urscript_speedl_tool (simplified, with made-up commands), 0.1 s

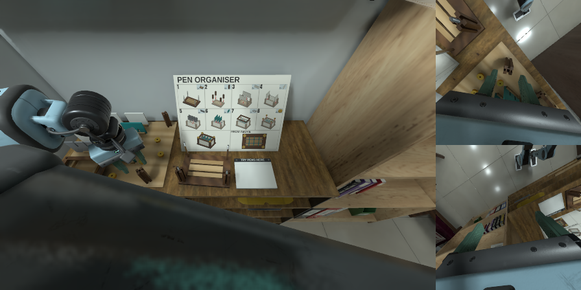R 366 183 56, 0 100 0, -97 0 26, 110. L -263 415 231, -1 100 -1, -81 -1 -59, 46. Base. Head 15 53. Camera 542, 0 80 60, 100 0 0

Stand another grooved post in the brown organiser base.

right: speedl(in_tool([0.000, 0.000, 0.000, 0.00, 0.00, 0.00]), a=5)
right: rq_move(0)
left: speedl(in_tool([-0.002, 0.001, 0.071, 0.00, 0.00, 0.00]), a=5)
left: rq_move(149)
set_base([0.000, 0.000, 0.00])
set_head([0.00, 0.00])
